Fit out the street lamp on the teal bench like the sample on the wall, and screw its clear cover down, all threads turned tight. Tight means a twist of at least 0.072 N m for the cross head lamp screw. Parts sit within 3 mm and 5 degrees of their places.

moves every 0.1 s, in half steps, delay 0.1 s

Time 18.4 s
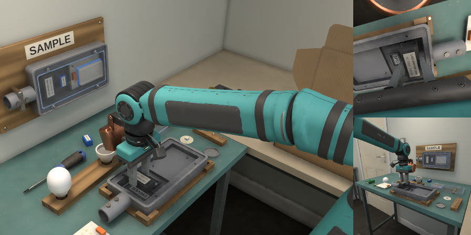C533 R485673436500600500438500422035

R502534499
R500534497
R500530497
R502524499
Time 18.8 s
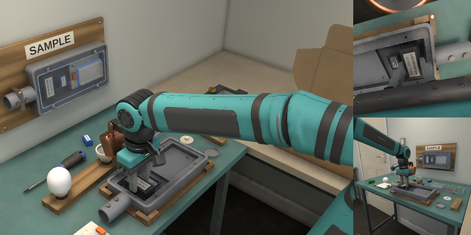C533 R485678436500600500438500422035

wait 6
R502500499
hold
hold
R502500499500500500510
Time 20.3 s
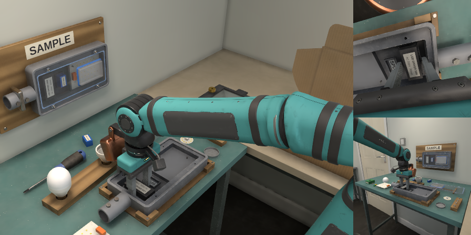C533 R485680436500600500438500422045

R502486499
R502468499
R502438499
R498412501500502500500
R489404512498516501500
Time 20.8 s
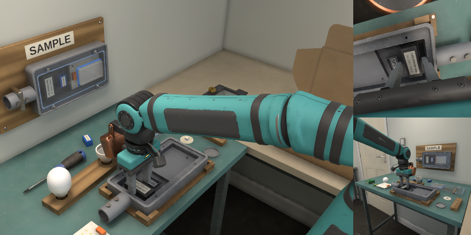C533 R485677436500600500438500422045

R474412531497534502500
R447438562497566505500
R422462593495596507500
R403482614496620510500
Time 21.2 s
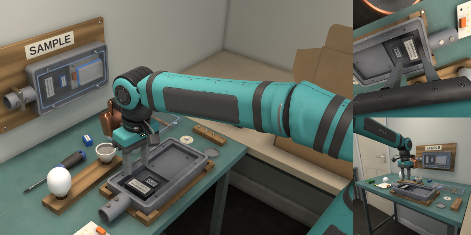C533 R480662442498600499422498437045

R392492630496632512500
R388496635499636513500
R387500638501638513500
R386510638503638512500
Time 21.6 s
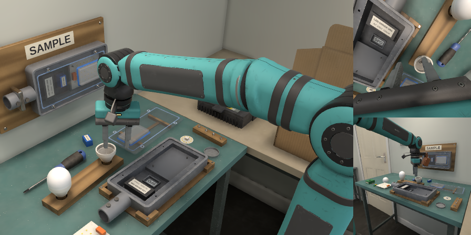C533 R465661460493600499401493493045

R390524638505636511500
R400550628507624510500
R416570609509608509500
R441574577508576507500
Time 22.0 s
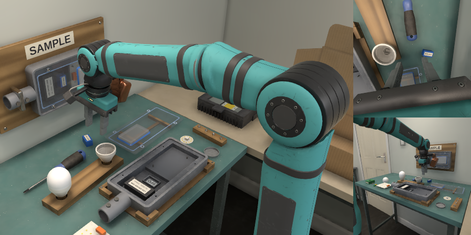C533 R448664481490599508422487561045

R466560545506546505500
R484536521503522502500
hold
hold
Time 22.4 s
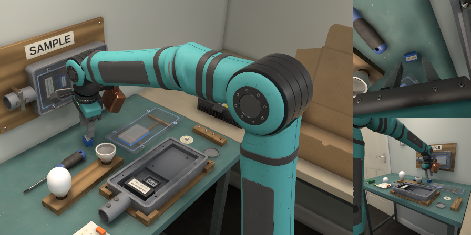C533 R440674491491599514447483583045

hold
R503498499
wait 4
R503496499
hold
hold
R503510499500500500508
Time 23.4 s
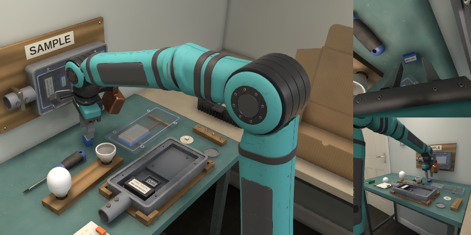C533 R440675492491599515448483584045

R501522498
R501534498
R501538498
R504532498
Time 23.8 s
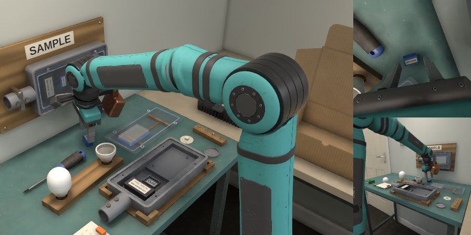C533 R440679492491599515448483584053

R503526499
hold
hold
hold
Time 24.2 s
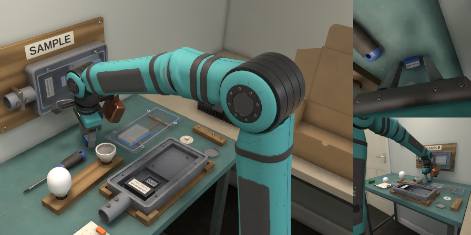C533 R440683492491599515448483584053

hold
R501498498500500500460
R501498498500500500460
R501498498500500500461
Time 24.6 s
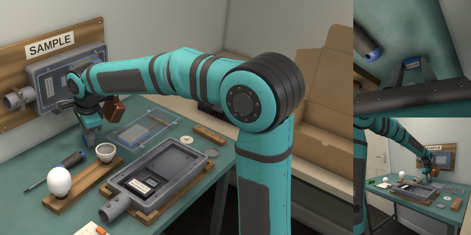C533 R440683492491599515448483584036

R503498499
R503496499
R503484499
R503468499
R505438496
R513412490499498502500
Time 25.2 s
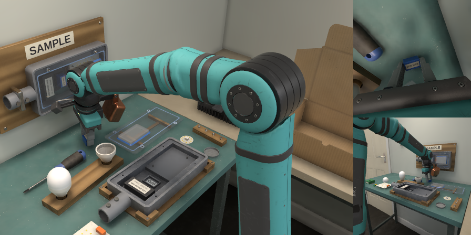C533 R440682492492599515448483584036

R535396470497492501500
R563396447497488498500
R592418421495482497500
R615444401493478496500
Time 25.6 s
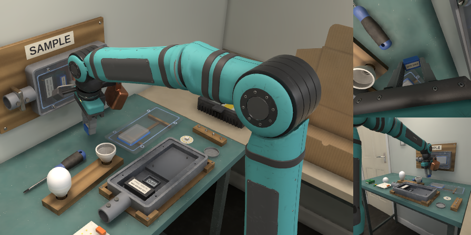C533 R444668488491599513446484583036

R629468390492476494500
R634486385492474494500
R634494384493474492500
R635498384494474492500
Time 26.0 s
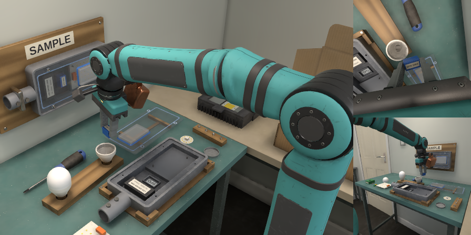C533 R465661470492599509434488575036

R633500386494476492500
R625506393493478493500
R602526413494482494500
R576546435495486494500
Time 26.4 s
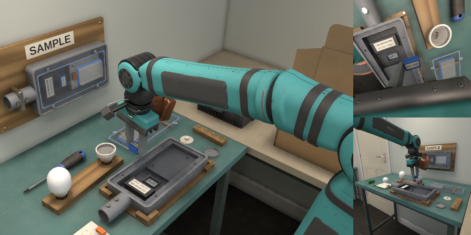C533 R483661454494600505426492567036

R544554462
R522548479
R508530491
hold
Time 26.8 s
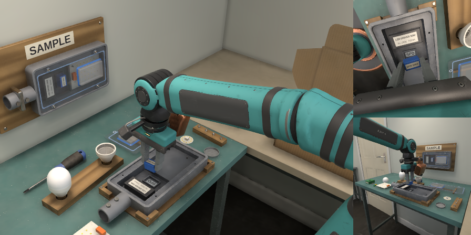C533 R492669446497600503422496562036

R502504499
R502500499
hold
hold
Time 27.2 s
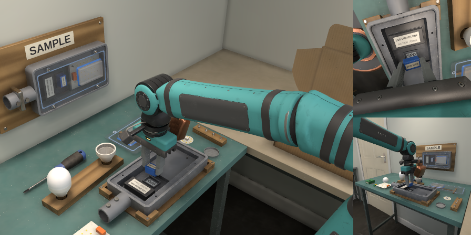C533 R493671446497600503422496562036

hold
hold
R499498498
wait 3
R502498499507500509500
R502498499514500517500
R502502499516500520500
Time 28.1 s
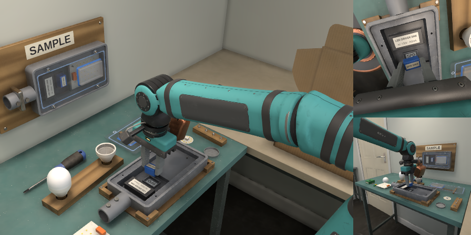C533 R492671446495600504422494562036

R502508499512500516500
R500520500507500509500
R500530500
R500536500
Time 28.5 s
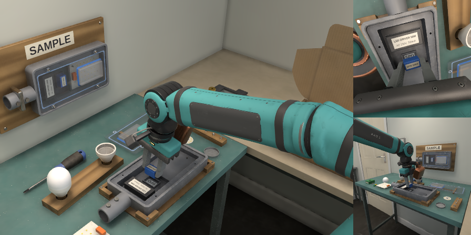C533 R492673446487599510423483561036

R502538499
R502532499
R500526497
hold
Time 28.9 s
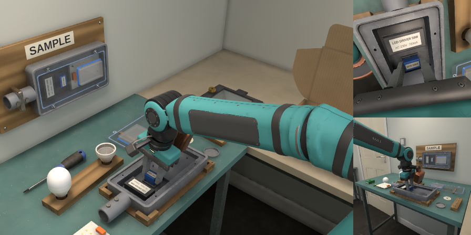C533 R492679446486599511423483561036

hold
R502500499
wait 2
R502500499500500500510
R502500499500500500508
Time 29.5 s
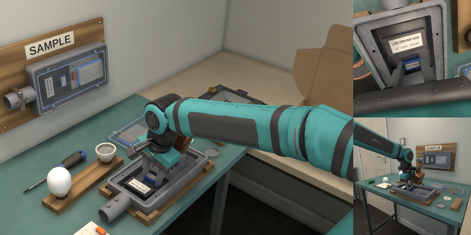C533 R492680446486598511423483561036

hold
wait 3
R502488499
R502474499
R500448497
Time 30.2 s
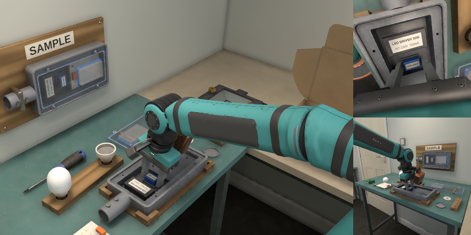C533 R492679446487599511423483561044

R499428496
R494422489
R488428479499500498500
R471450451496500495500
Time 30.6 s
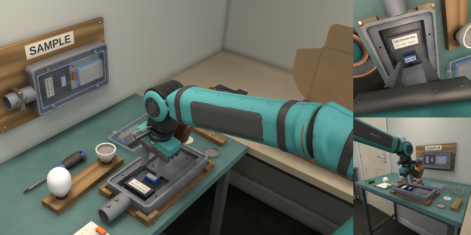C533 R492668445487599511423483561044

R453470422495500494500
R435486393493498491500
R424494376491498489500
R419498365488498489500
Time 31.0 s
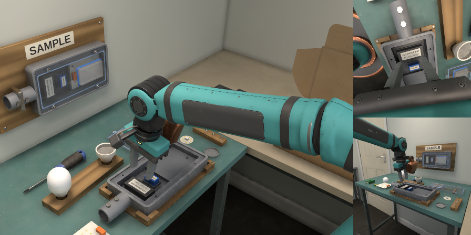C533 R483664431491599508422488561044

R418500364489500489500
R421506366489500489500
R427514377490500490500
R442534401491500492500
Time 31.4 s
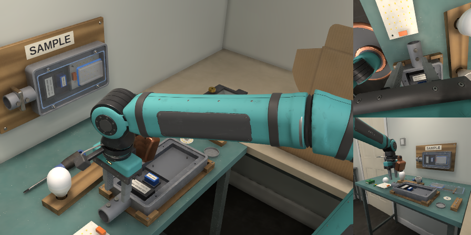C533 R472665413497600503422495562044

R460552430
R478556459
R491548479
R498528491
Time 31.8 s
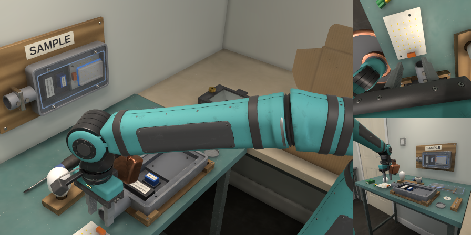C533 R465672403500600501421500562044

hold
hold
hold
hold
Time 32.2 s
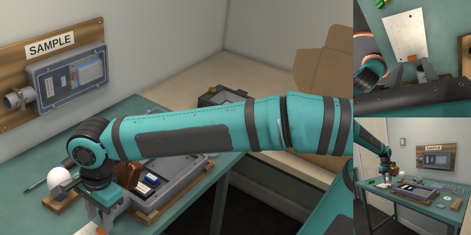C533 R465675402500600500421500562044

R500510500500502500496
R502522499
R502532499
R502534499500500500500
R500530497
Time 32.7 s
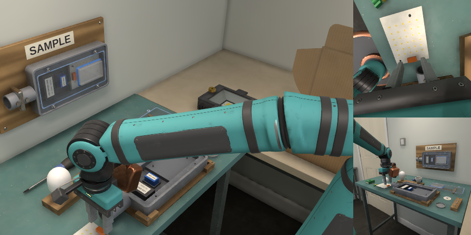C533 R465678402500600500422500563040

R502524499
R502514499
hold
hold
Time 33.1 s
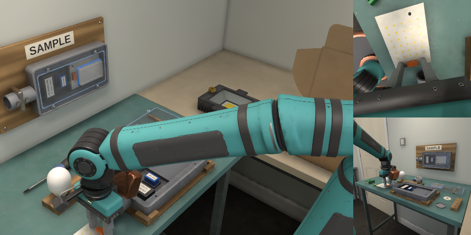C533 R465682402500600500422500562040

hold
R502498499500500500460
hold
hold
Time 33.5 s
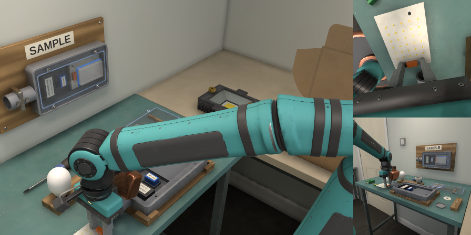C533 R465682402500600500422500562026

hold
R502496499
R502486499
R502470499
R501442502500496500500
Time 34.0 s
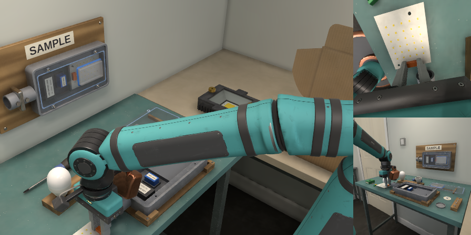C533 R465682402500600500422500562023

R504420505500490500500
R512416516500468500500
R523426530500444500500
R534452547500416500500
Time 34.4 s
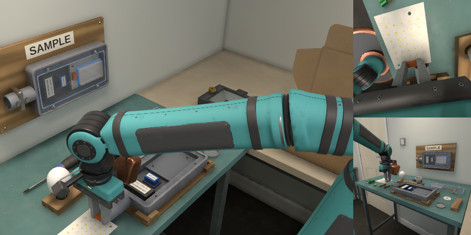C533 R466671403500600500416500555023

R540472560500396500500
R545488566500384500500
R546494568500378500500
R548498569502376500500
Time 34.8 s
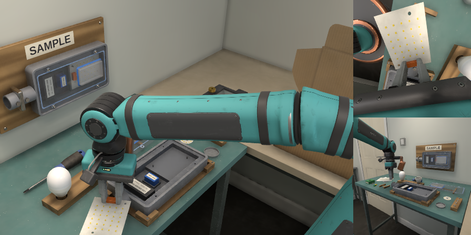C533 R472666414500600499400500494023

R548498571502376500500
R549498571502376500500
R549498570500376500500
R548498570500376500500
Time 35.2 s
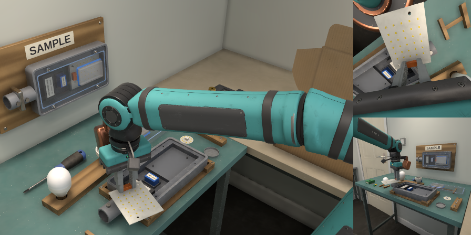C533 R480666425500600500426500433023

R548498570500376500500
R547498570500376500500
R549498569500376500500
R548498570502374499500
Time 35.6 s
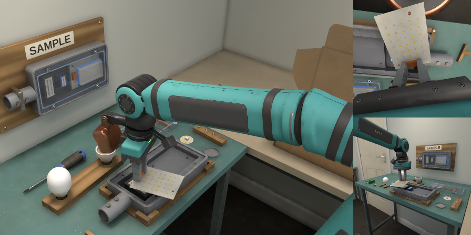C533 R486666435500600499476499403023

R548498571502374500500
R547498570502376500500
R545504565500382500500
R540516559500394500500
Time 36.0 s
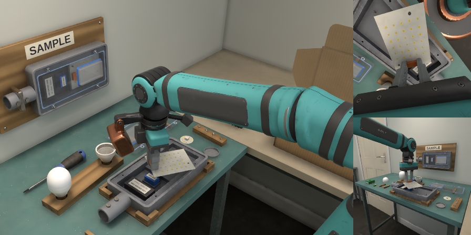C533 R495666448500600500549500413023

R532528545501418498500
R521536529501446498500
R511530514
hold
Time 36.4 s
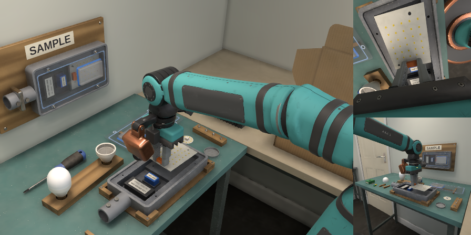C533 R498671454500600500576500435023

R503506500
R502500499500498500500
hold
hold
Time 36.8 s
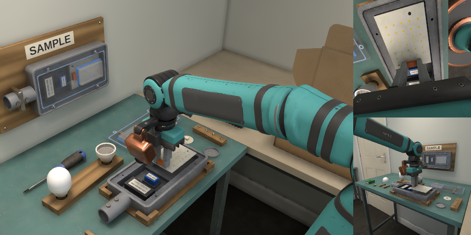C533 R499672454500600500578500438023

hold
R502502499
R502506499
R502514499
R502520499
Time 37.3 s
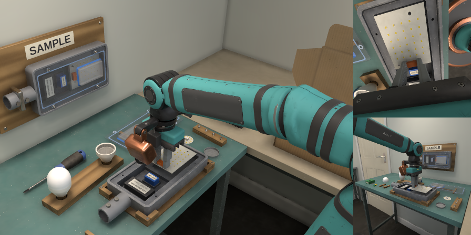C533 R499673454500600500578500438023

R502526499
R502526499
R502522499
R500516497
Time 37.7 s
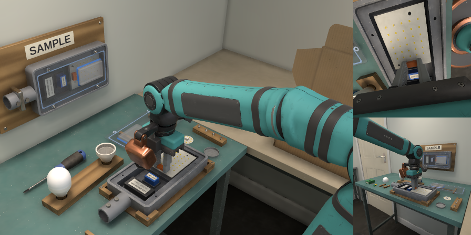C533 R499677454500600500578500438023

R500510497
hold
hold
hold
hold
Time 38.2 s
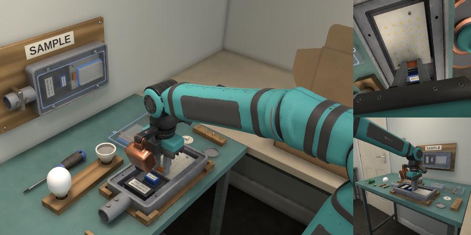C533 R499679454500600500578500438023

R502500499500500500510
R502500499500500500507
hold
hold
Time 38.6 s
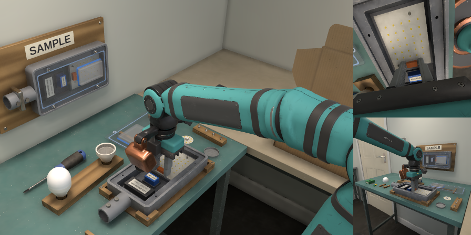C533 R499679454500600500578500438030

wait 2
R500484500
R500470500
R502448499
R500434500
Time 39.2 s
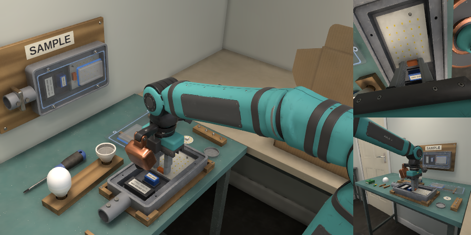C533 R499676454500600500578500438030

R496438514
R487456536
R472476574
R459490609
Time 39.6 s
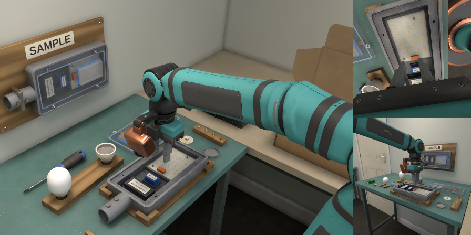C533 R497668459500600500578500438030

R447496636
R444498652502498499500
R442498659503496500500
R442500658
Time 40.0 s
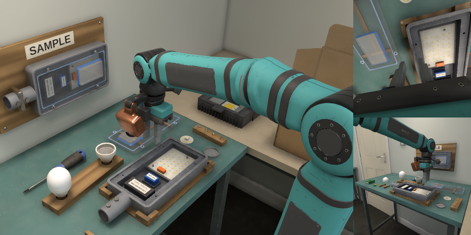C533 R488667481500600500579499438030

R445510644501496502500
R454522624500496500500
R467532586
R483534550
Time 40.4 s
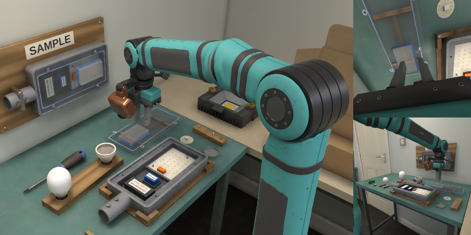C533 R480670502500600499580499440030

R492524523503498500500
hold
hold
hold
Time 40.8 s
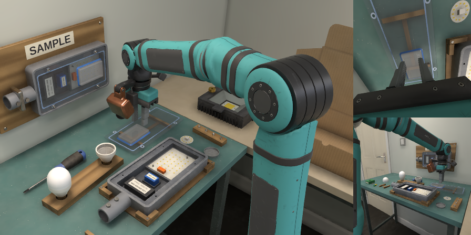C533 R479674505500600500580500441030

R502500499
hold
hold
hold
R500498497500500500540
